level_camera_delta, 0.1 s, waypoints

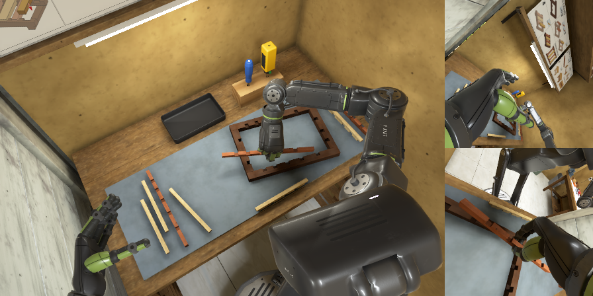R 96 982 560, -18 98 11, 9 13 -99, 7, tips 15 35 124, 23 58 125, 7 57 125, -10 42 56, -22 42 51. L -213 599 202, 75 -8 66, 65 -10 -75, 96, tips 15 12 123, 21 -106 124, 4 -106 125, -13 -107 122, -28 -104 102. Base. Camera 1078, -5 86 51, 100 6 0

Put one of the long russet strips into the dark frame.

R557512526488484498493t502516494i499492497m499492496r500499501l501499501 L500500500500500500500 B499500500
